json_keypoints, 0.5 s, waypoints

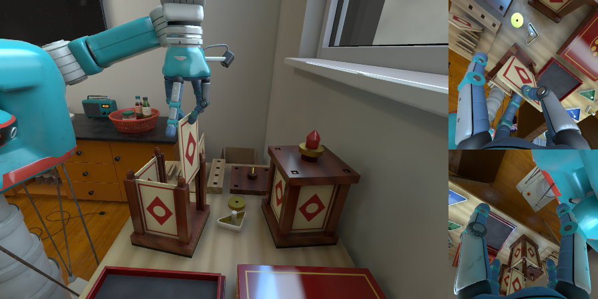R 245 -66 343, 0 0 -100, -9 100 0, 126, tips 0 -73 123, 72 0 123, 0 72 123, -72 0 123. L 487 175 302, -1 1 -100, 99 12 -1, 0, tips 0 4 122, 76 0 122, 0 -6 122, -81 0 120. Base. Camera 685 -179 427, -30 85 -43, 94 34 2
{"right": {"points": [245.7, -66.0, 462.5, 251.9, -138.8, 342.6, 238.4, 6.6, 342.5], "thumb": [0.0, -72.6, 123.2], "index": [72.4, 0.0, 123.3], "middle": [0.0, 72.4, 123.3], "ring": [-72.4, 0.0, 123.3]}, "left": {"points": [487.6, 174.5, 421.6, 496.7, 176.7, 301.6, 476.9, 174.2, 301.7], "thumb": [0.0, 3.9, 122.3], "index": [75.7, 0.0, 121.9], "middle": [0.0, -6.1, 122.4], "ring": [-80.8, 0.0, 120.1]}, "base": [0.0, 0.0, 0.000]}

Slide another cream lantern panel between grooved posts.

{"left": {"points": [487.0, 174.9, 341.7, 496.1, 177.0, 221.6, 476.2, 174.5, 221.7], "thumb": [0.0, -16.2, 106.5], "index": [75.6, 0.0, 121.9], "middle": [0.0, 22.1, 98.2], "ring": [-84.8, 0.0, 117.3]}}
